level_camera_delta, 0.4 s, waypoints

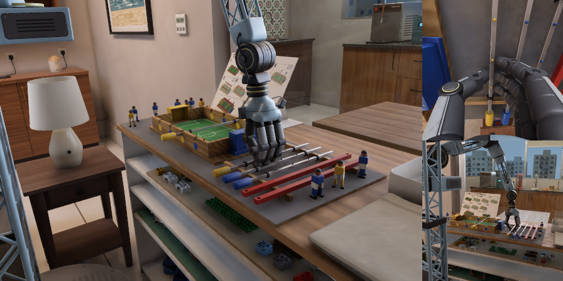R 123 380 946, 4 100 -6, 54 -7 -84, 5, tips 0 -18 176, 30 12 178, 0 11 179, -30 12 178. Base. Camera 420, -2 32 95, 100 6 0

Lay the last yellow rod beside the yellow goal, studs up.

R500497500500500500495t500531485i500483494m500488493r500482494 B500500500
